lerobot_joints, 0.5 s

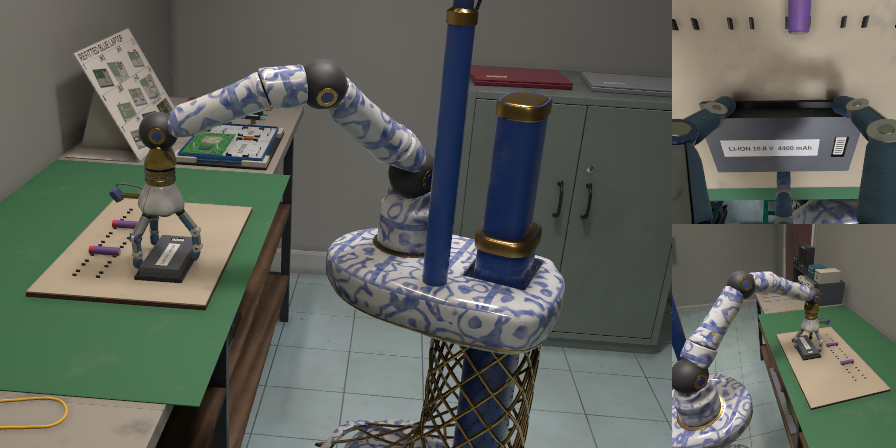R joints -66 44 -32 75 23 67 131, 437 405 35, 1 0 -100, -15 -99 0, 113, tips 0 -65 147, 56 32 147, -56 32 146. Torso joints 502. Base. Camera -513 1597 712, 40 -84 -37, -89 -45 5
{"j1.pos": -66.1, "j2.pos": 44.0, "j3.pos": -31.8, "j4.pos": 75.4, "j5.pos": 23.1, "j6.pos": 66.8, "j7.pos": 130.9, "grip.pos": 80, "thumb_x.pos": 0.0, "thumb_y.pos": -64.6, "thumb_z.pos": 146.7, "index_x.pos": 56.0, "index_y.pos": 32.0, "index_z.pos": 146.7, "middle_x.pos": -56.3, "middle_y.pos": 32.0, "middle_z.pos": 146.2, "t1.pos": 502.4, "forward.pos": 0.0, "left.pos": 0.0, "turn_left.pos": 0.0}

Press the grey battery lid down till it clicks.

{"j1.pos": -66.1, "j2.pos": 42.3, "j3.pos": -31.8, "j4.pos": 74.3, "j5.pos": 22.5, "j6.pos": 71.6, "j7.pos": 131.3, "grip.pos": 68, "thumb_x.pos": 0.0, "thumb_y.pos": -57.6, "thumb_z.pos": 146.8, "index_x.pos": 47.4, "index_y.pos": 27.4, "index_z.pos": 146.7, "middle_x.pos": -47.0, "middle_y.pos": 27.4, "middle_z.pos": 146.8, "t1.pos": 502.4, "forward.pos": 0.0, "left.pos": 0.1, "turn_left.pos": 0.0}
